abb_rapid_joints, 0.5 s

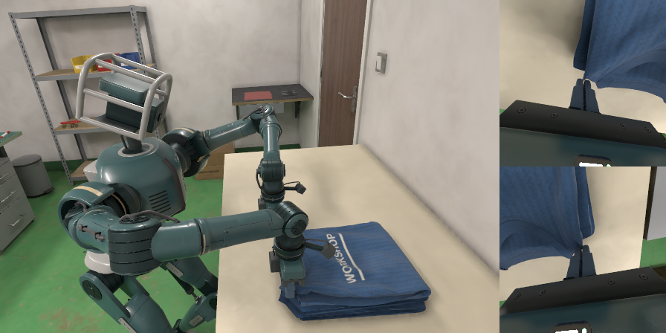R joints 112 27 -115 81 -69 79 -155, 531 -147 874, 0 0 -100, 39 -92 0, 2. L joints 111 23 -107 100 -73 79 -85, 434 60 873, 1 1 -100, 38 -92 -1, 2. Torso joints 259. Base. Camera 654 -660 1467, -33 83 -44, 94 35 -6
T_ROB_R: MoveAbsJ [111.7,27.1,-115.1,81.2,-68.5,79.0,-155.5], vmax, fine, tool0;
T_ROB_R: g_MoveTo 2.2;
T_ROB_L: MoveAbsJ [111.3,23.2,-107.2,100.4,-72.8,79.2,-84.9], vmax, fine, tool0;
T_ROB_L: g_MoveTo 1.9;
Set_torso [258.5];
Set_base [0.0,0.0,0.0];

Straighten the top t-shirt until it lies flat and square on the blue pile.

T_ROB_R: MoveAbsJ [111.2,27.2,-115.3,81.4,-69.0,78.4,-155.4], vmax, fine, tool0;
T_ROB_R: g_MoveTo 0.0;
T_ROB_L: MoveAbsJ [110.8,23.3,-107.5,100.7,-73.3,78.7,-84.7], vmax, fine, tool0;
T_ROB_L: g_MoveTo 0.0;
Set_base [-0.1,0.3,0.0];
